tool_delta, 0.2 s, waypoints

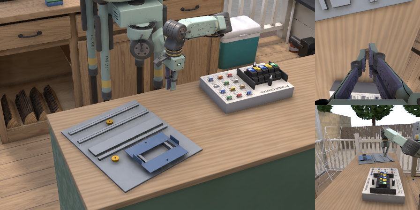R 78 1031 1649, -1 100 0, -49 0 87, 4. Base. Camera 2005, 1 56 83, 100 -2 0

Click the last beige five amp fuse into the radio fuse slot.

R442494500500499503496 B500500500
